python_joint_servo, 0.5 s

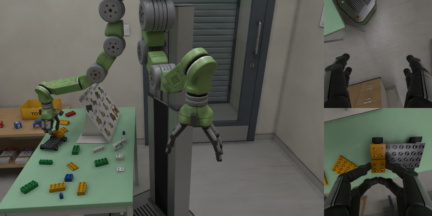R joints 33 0 23 55 152 93 72, 413 -411 778, 1 -1 -100, 68 73 0, 25, tips 18 -19 146, 18 21 147, -18 5 141, -18 -5 141. L joints 75 -27 84 61 73 -162 -51, 179 555 1081, 0 0 -100, -65 76 0, 126, tips 18 74 147, 18 -74 147, -18 -74 147, -18 74 147. Torso joints 848. Base. Camera 629 1067 1507, -50 -77 -40, -84 55 0
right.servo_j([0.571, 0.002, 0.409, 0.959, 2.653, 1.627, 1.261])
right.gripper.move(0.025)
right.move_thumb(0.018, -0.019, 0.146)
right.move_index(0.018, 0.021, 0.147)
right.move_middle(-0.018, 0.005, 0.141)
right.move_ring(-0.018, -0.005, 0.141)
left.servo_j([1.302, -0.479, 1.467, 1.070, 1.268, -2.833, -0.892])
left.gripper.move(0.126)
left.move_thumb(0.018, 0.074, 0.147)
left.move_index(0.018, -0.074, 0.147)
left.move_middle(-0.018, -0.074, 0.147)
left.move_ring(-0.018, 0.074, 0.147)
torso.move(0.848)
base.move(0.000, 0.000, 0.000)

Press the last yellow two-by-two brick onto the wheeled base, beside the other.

right.servo_j([0.578, 0.032, 0.367, 0.923, 2.687, 1.569, 1.283])
right.gripper.move(0.010)
right.move_thumb(0.018, 0.013, 0.128)
right.move_index(0.018, -0.025, 0.120)
right.move_middle(-0.018, -0.022, 0.124)
right.move_ring(-0.018, 0.022, 0.124)
left.servo_j([1.300, -0.482, 1.470, 1.070, 1.267, -2.834, -0.889])
